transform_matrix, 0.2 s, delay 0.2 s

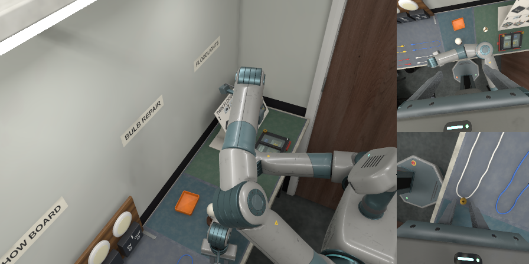R 461 199 26, 0 0 -100, 97 26 0, 39. L 461 -4 547, 0 0 -100, 0 -100 0, 128. Base. Camera 208 673 1329, 38 -60 -71, -87 -49 -6
right matrix: -0.258 0.966 0.001 0.461 0.966 0.258 0.001 0.199 0.001 0.001 -1.000 0.026; gripper: 0.039
left matrix: 1.000 0.000 -0.002 0.461 0.000 -1.000 0.000 -0.004 -0.002 0.000 -1.000 0.547; gripper: 0.128
base: 0.000 0.000 0.000

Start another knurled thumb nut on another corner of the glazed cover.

right matrix: -0.258 0.966 0.000 0.461 0.966 0.258 0.001 0.199 0.001 0.000 -1.000 0.014
left matrix: 1.000 0.000 -0.001 0.461 0.000 -1.000 0.002 -0.005 -0.001 -0.002 -1.000 0.547
